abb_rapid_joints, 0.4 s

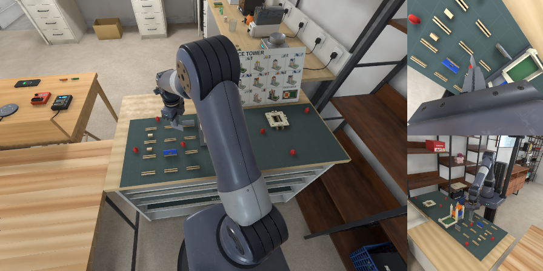R joints -16 45 76 0 59 -39, 552 137 140, 0 0 -100, 82 -57 0, 3. Torso joints 530. Base. Camera 13 137 747, 58 -14 -80, -23 -97 0
MoveAbsJ [-15.5,45.3,75.8,0.0,58.9,-39.4], vmax, fine, tool0;
g_MoveTo 2.8;
Set_torso [530.1];
Set_base [0.0,0.0,0.0];

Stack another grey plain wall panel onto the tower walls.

MoveAbsJ [-10.3,39.3,77.4,0.1,63.3,-10.6], vmax, fine, tool0;
g_MoveTo 0.0;
Set_base [0.0,0.2,0.0];
